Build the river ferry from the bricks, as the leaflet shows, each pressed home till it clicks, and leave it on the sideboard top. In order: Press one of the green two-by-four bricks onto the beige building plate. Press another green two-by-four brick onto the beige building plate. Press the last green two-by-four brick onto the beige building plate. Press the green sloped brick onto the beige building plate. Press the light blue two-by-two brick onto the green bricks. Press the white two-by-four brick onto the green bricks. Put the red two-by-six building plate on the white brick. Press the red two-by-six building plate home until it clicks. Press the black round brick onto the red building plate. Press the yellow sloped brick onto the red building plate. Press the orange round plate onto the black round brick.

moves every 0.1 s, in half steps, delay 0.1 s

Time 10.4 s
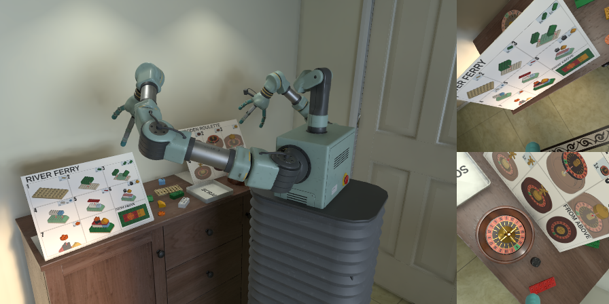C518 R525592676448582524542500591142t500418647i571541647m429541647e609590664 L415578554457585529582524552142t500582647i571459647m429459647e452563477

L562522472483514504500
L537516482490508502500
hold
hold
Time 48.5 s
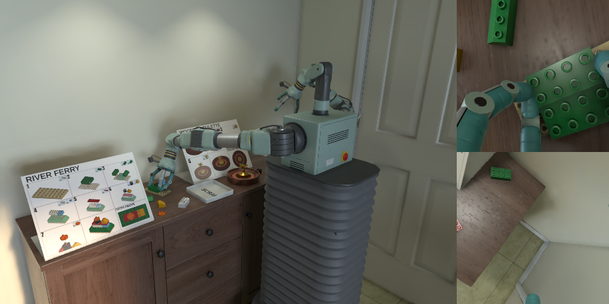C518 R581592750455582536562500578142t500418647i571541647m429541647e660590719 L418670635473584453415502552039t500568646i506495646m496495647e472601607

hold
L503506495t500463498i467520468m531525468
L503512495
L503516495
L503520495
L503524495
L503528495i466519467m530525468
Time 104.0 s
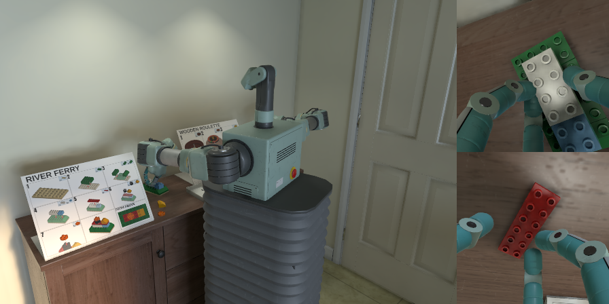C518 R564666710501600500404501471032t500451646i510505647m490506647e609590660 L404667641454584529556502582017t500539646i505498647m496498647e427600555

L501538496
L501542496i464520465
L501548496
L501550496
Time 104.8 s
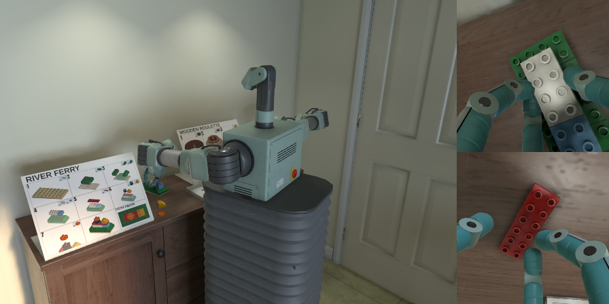C518 R563667710501600499404501471032t500451646i510505647m490506647e609590660 L404667641455584529556501583017t500539646i506498647m497498646e427600555

hold
hold
L504502493496502499500t500496499i480510485m517510486
Lt500516499i504496499m495497500
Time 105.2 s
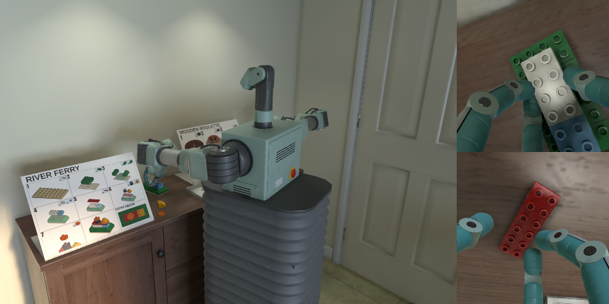C518 R563666710501600499404501471032t500451646i510505647m490506647e610590660 L404667641454584529556502583017t500539646i506498647m497498646e427600555

Lt500521499
Lt500521498
Lt500502500m494496502
Lt500490501m489494504
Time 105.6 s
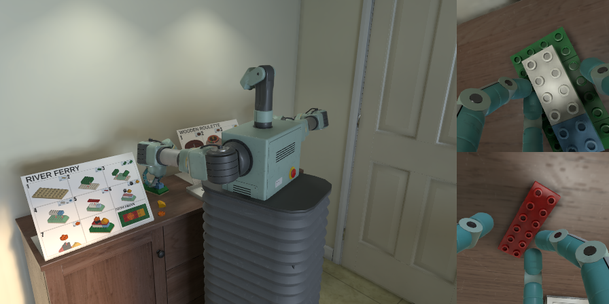C518 R563666710501600499404501471032t500451646i510505647m490506647e610590660 L404667641455585528557503582036t500561644i510494646m496497644e428599555

Lt500487501m485492506
Lt500492501m483492507
Lt500496500m483493506
Lm484494506
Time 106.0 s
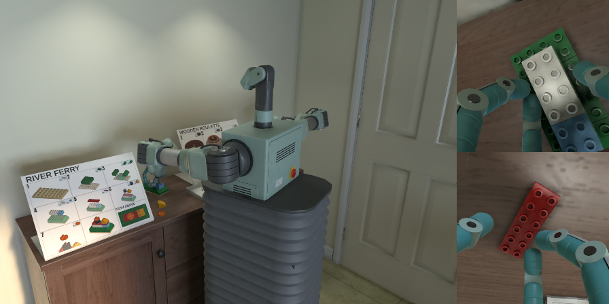C518 R563666710501600499404501471032t500451646i510505647m490506647e610590660 L404667641455585528557504582030t500548646i510494646m493495645e428599556

Lt500499500m485496506
Lm487498505
Lm488500505
Lm489501504
Rt500498501i503502501m497501501 Lm491501504
Rt500494502i518511505m483510505 Lm491501504
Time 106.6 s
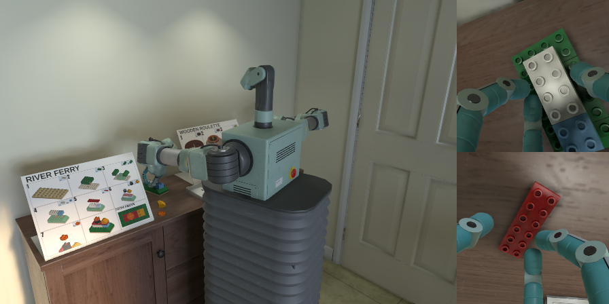C518 R563666710501600499404501471032t500451646i510505647m490506647e610590660 L404666640455585528557504582029t500547646i510494646m492496646e427599555

Rt500477503i533519507m464521506
Rt500472500i549528501m455526502 Lm490500504
Rt500478499i545526495m460523497 L501504499m489498505
Rt500489498i531518493m469518493 Lm488497505
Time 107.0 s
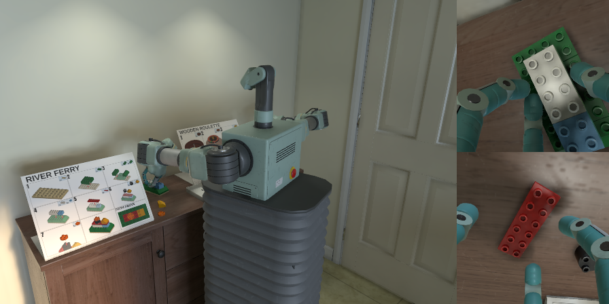C518 R563666710501600499404501471106t500426649i548527653m453527653e610590660 L404667640455585527557504582028t500547646i510494646m493496646e427599555

Rt500494499 Lm487496505
Lm486495505
Rt500497499 Lm485495505
Ri501501499 Lm484494505
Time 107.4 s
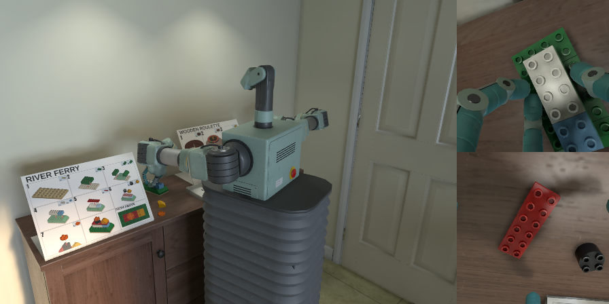C518 R563666710501600499404501471142t500418647i570540647m430541647e610590660 L404666640455585527557504582029t500547646i510494646m492495646e428599556

L501492496m484494506
Rt500501500 L501468496m484494506
L503432494
L501392493m491497503
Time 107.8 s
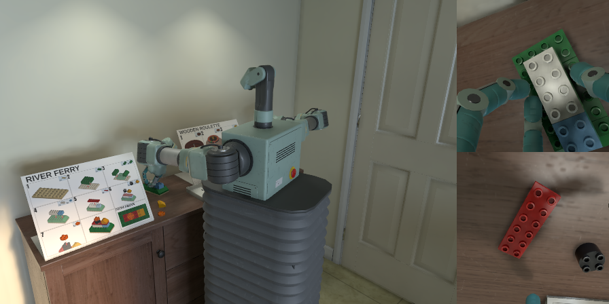C518 R563666710501600499404501471142t500417646i571541646m429541647e610590660 L404664641455585527557504582035t500547646i510494646m483492650e427596555

L502360486m506502498
L503344476501500499500t500501501m512504496
L507338463t500502501m512504496
L507338450503502497500m507503497
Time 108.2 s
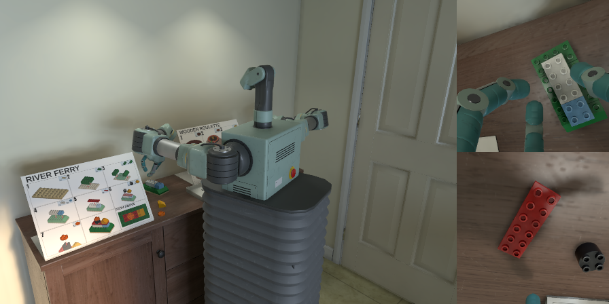C518 R563666710501600499404501471142t500418647i571541646m429541647e610590660 L404643638455585528557503582034t500547646i510494646m486493649e423580551

L508344434503502497500m504502498
L511352419504504496500e472410424
L513364402503504494500e471420409
L515378387503504494500
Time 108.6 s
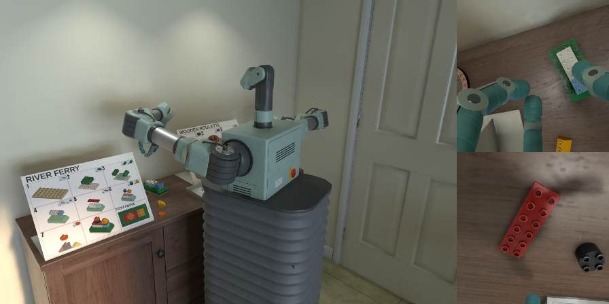C518 R563666710501600499404501471142t500418647i571541646m429541647e610590660 L406618628457585530558501581031t500548647i510494646m491495647e419564538

L516394372504504493500
L518408360504504493500
L519428356505504491500
L518450360504504493500
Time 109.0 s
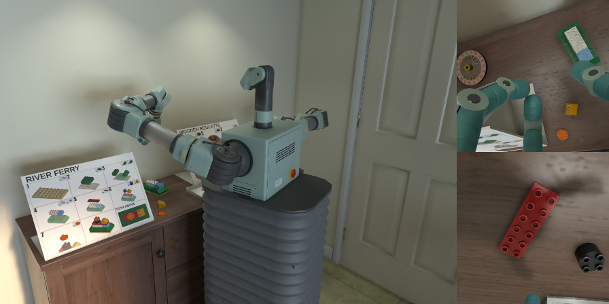C518 R563666710501600499404501471142t500418647i571541646m429541647e610590660 L408601608461586533560497580031t500548647i510494646m491495647e414554517

L518470379504504493500
L513488402503504494500
L509498433
hold
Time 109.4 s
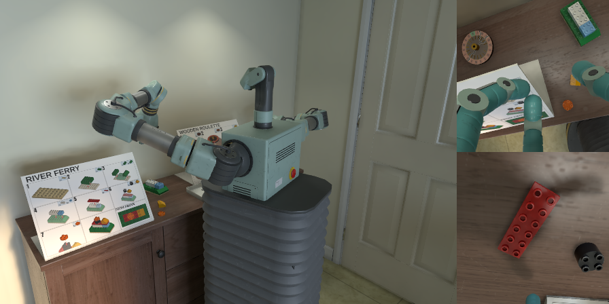C518 R563666710501600499404501471142t500418647i571541646m429541647e610590660 L411596589465586536562492578031t500548647i510494646m491495647e411554500

L503500484
hold
L501498496
hold
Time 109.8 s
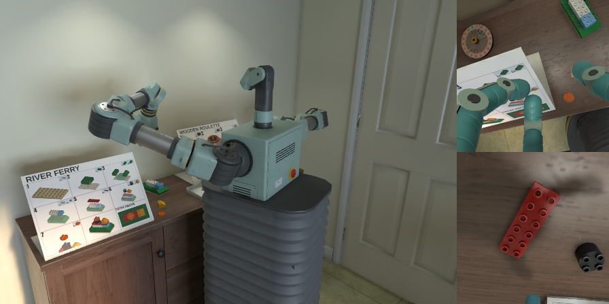C518 R563666710501600499404501471142t500418647i571541646m429541647e610590660 L411596587465587536562492578031t500548647i510494646m491495647e411554498

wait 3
L498498496
hold
hold
L501498496
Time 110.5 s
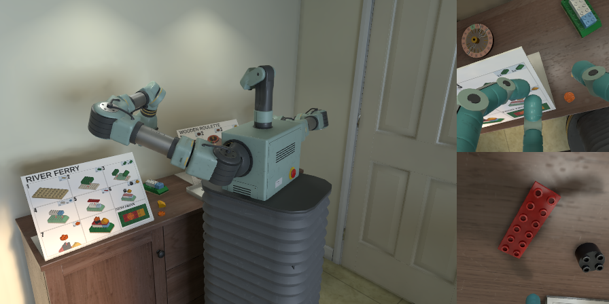C518 R563666710501600499404501471142t500418647i571541646m429541647e610590660 L411597586465587536562492578031t500548647i510494646m491495647e411554498

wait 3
R501494499
R501490501501498499500
R503486505504498496500
R506482508505498494500
R506476511507496493500e492490506
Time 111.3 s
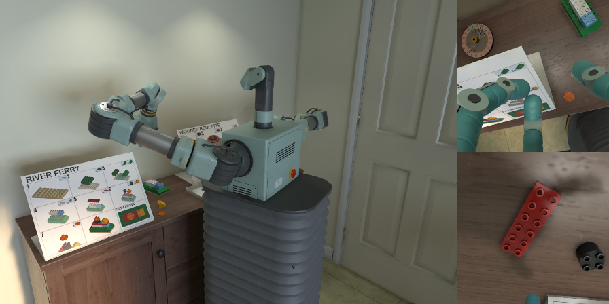C518 R564665711502600500405502470142t500418647i571541646m429541647e610590660 L411597586465587536562492578031t500548647i510494646m491495647e411554498

R506472514508496491500e490486508 Le499498501
R507468517509494490500e489486506
R507466519509494490500e488488508 Le501500501
R505462521509494490500e488490508 Le499508504
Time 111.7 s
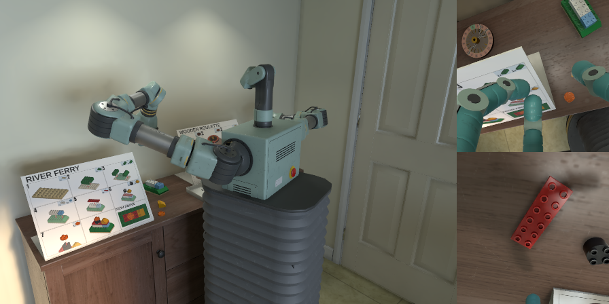C518 R565661713507600505406508468142t500418647i571541646m429541647e609588661 L411597586465587536562492578031t500548647i510494646m491495647e411554498

R505462521511494488500e485492508
R504462520511494488500e485494508
R502462518511494488500e486492509 Le500500503
R502462518509496490500e485494508
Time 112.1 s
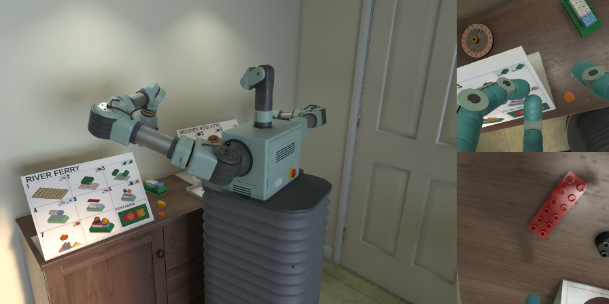C518 R566656717513599511408516465142t500418647i571541646m429541647e607586662 L411597586465587536562492578031t500548647i510494646m491495647e411554498

R502466515509496490500e485498508
R501466514508496491500e488498508 Le500502503
R501470511508496491500e486500506
R499476510507498493500e488502505
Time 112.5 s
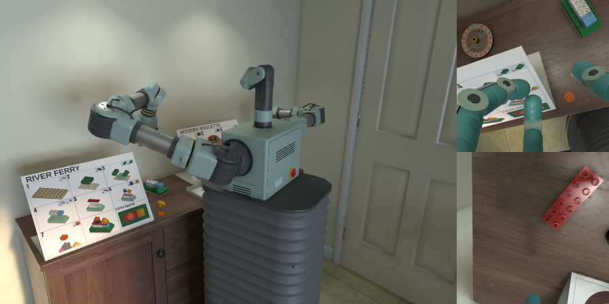C518 R566650721518597516409523464142t500418647i571541646m429541647e606585662 L411597586465587536562492578031t500548647i510494646m491495647e411554498

R499478507507498495500e490502505
R499484504505500497500e493504505
R500488503e494502500
hold
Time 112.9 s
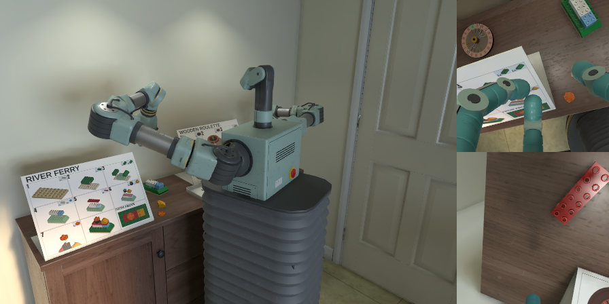C518 R566647722521596519410527464142t500418647i571541646m429541647e605584663 L411597586465587536562492578031t500548647i510494646m491495647e411554498

R501494499
hold
hold
hold
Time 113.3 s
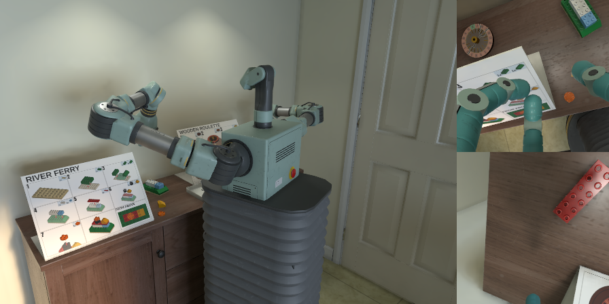C518 R566647723521596519410527465142t500418647i571541646m429541647e605584663 L411597586465587536562492578031t500548647i510494646m491495647e411554498

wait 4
R501498496
R500498494500498500500
R494500495
R485504492499496501500
R478508491497496503500
R471512490496496504500
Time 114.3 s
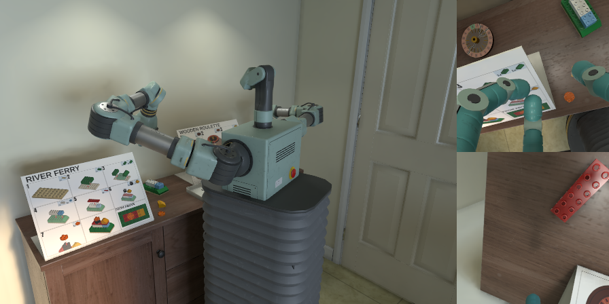C518 R564648722520596519411526463142t500418647i571541646m429541647e604585663 L411597586465587536562492578031t500548647i510494646m491495647e411554498

R467516486495496506500
R464520484493496507500
R465526479492496509500e485530508
R469530478491498510500e488526505
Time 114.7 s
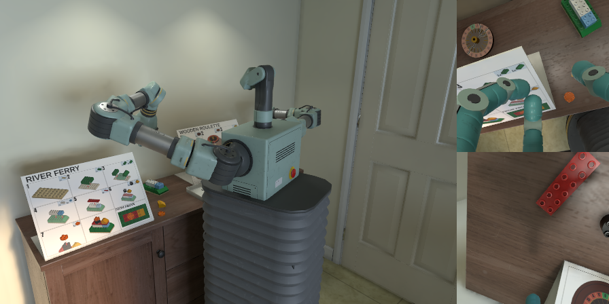C518 R558651720516597516411522460142t500418647i571541646m429541647e602589665 L411597586465587536562492578031t500548647i510494646m491495647e411554498

R473532476489500512500e492522503
R480534474489502512500e497556497 Le499502504
R489534474489504512500e505564491
R501536472489506512500e509576487
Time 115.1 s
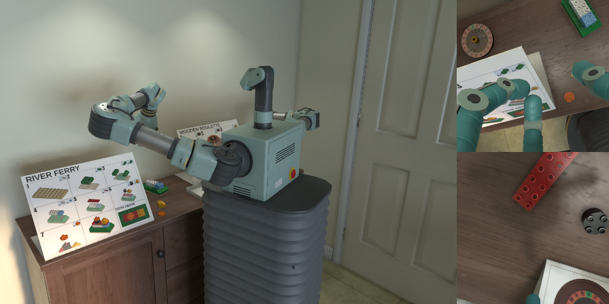C518 R553656717511599511410514458142t500418647i571541646m429541647e601592665 L411596586465587536562492578031t500548647i510494646m491495647e411554498

R517542469488510513500
R531540469488512513500
R538534472489514512500
R537520477492512509500
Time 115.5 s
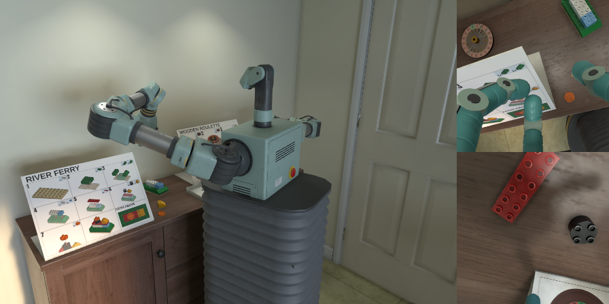C518 R555663713504600504407505463142t500418647i571541646m429541647e604603662 L411597586465587536562492578031t500548647i510494646m491495647e411554498

R536514481495512506500e523524480
R533510484496510504500e522518482
R532506486497510503500e518512486
R526502489497508503500e516504488
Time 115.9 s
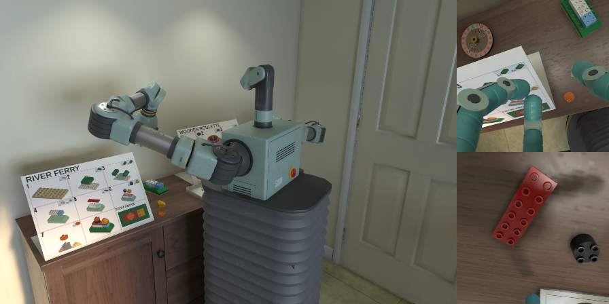C518 R561666710501600501405501468142t500418647i571541646m429541647e608608658 L411597586465587536562492578031t500548647i510494646m491495647e411554498

R521500492
R514498494499504501500
hold
hold
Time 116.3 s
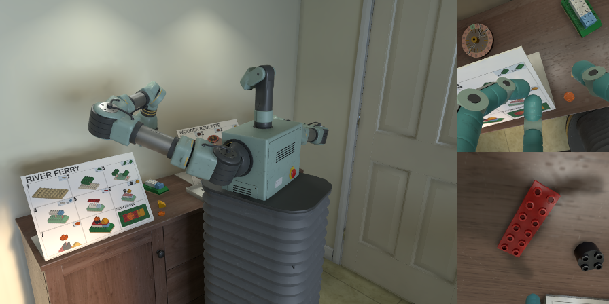C518 R563666710500600500404500471142t500418647i571541646m429541647e610608657 L411597586465587536562492578031t500548647i510494646m491495647e411554498

hold
Rt500502500i498499500m501499500
Rt500510500i491495500m509495500
Rt500512500i489494500m510494500
Rt500511500i490494500m510494500
Rt500507500i490494500m509495500
